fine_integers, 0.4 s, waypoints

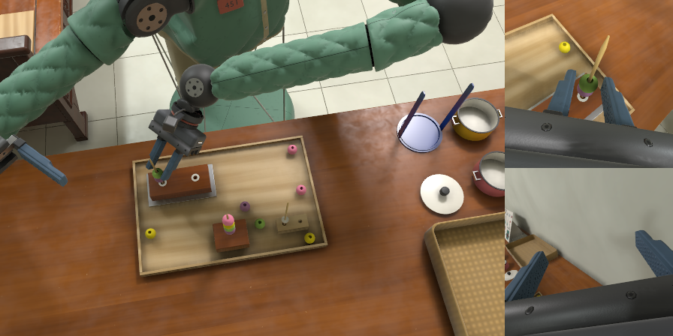R 561 -608 488, 93 37 -7, 38 -92 14, 110. L 424 -415 113, 24 -75 -62, -95 -30 0, 33. Camera 885 -469 1048, -34 22 -91, 56 83 -1
56101,-60764,48837,-21125,-5639,-20221,11000,42353,-41522,11258,19680,-14450,9587,3294

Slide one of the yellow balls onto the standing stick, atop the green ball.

56071,-60655,48906,-21126,-5658,-20231,11000,45017,-37601,11890,19045,-15511,8900,3294
